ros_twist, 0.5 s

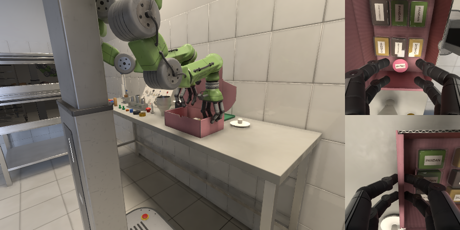R 399 -157 71, 4 0 -100, -1 100 0, 4, tips 18 -12 146, 18 8 146, -18 8 146, -18 -12 146. L 394 16 128, 0 7 -100, -100 -1 0, 45, tips 19 31 147, 18 -31 147, -18 -31 146, -18 31 146. Base. Camera -258 -660 315, 61 75 -26, 77 -64 -4

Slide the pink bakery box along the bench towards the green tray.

right_twist: {linear: {x: 0.000, y: 0.004, z: 0.001}, angular: {x: 0.00, y: 0.00, z: 0.00}}
right_gripper: {position: 0.005}
right_thumb: {thumb_x: 0.000, thumb_y: -0.030, thumb_z: 0.013}
right_index: {index_x: 0.000, index_y: 0.036, index_z: 0.018}
right_middle: {middle_x: 0.000, middle_y: 0.040, middle_z: 0.020}
right_ring: {ring_x: 0.000, ring_y: -0.042, ring_z: 0.019}
left_twist: {linear: {x: -0.003, y: 0.052, z: 0.027}, angular: {x: -0.01, y: 0.00, z: -0.69}}
left_gripper: {position: 0.034}
left_thumb: {thumb_x: 0.000, thumb_y: -0.013, thumb_z: 0.000}
left_index: {index_x: 0.000, index_y: 0.010, index_z: 0.000}
left_middle: {middle_x: 0.000, middle_y: 0.013, middle_z: 0.000}
left_ring: {ring_x: 0.000, ring_y: -0.012, ring_z: 0.000}
cmd_vel: {linear: {x: 0.000, y: 0.001}, angular: {z: 0.000}}
